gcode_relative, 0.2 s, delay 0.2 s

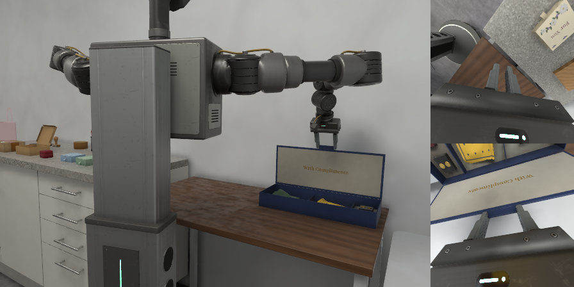R 566 -518 259, 41 -12 -90, 28 96 0, 60. L 410 370 253, 0 0 -100, 96 26 0, 15. Base. Camera -836 -440 420, 95 28 -12, 28 -96 2

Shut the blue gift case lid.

T1 G91 G1 X-36.0 Y9.9 Z-14.7 A0.0 B0.0 C0.0 S55.9
